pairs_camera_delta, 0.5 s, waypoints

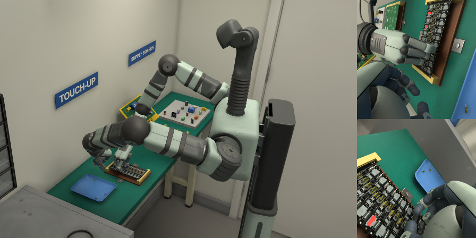R -235 214 1665, -13 90 42, -42 33 -85, 4, tips 14 27 90, 15 51 92, 5 37 62, -8 34 55. L -320 182 1592, -42 68 60, -59 30 -75, 5, tips 15 -27 91, 15 -52 91, 5 -36 62, -8 -34 55. Base. Camera 1049, 8 -87 -49

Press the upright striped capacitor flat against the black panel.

R: position x=+11 y=-18 z=+13 grip=-1 thumb thumb_x=+1 thumb_y=-1 thumb_z=+1 index index_x=+0 index_y=+0 index_z=+0 middle middle_x=+0 middle_y=+0 middle_z=+0 ring ring_x=+0 ring_y=+0 ring_z=+0 | L: position x=+0 y=+0 z=+0 rotation rx=-0.1 ry=-0.2 rz=-0.1 grip=+1 thumb thumb_x=+0 thumb_y=+0 thumb_z=+0 index index_x=+0 index_y=+1 index_z=+0 middle middle_x=+0 middle_y=+0 middle_z=+0 ring ring_x=+0 ring_y=+0 ring_z=+0 | base forward=+0 left=+1 turn_left=+0.0
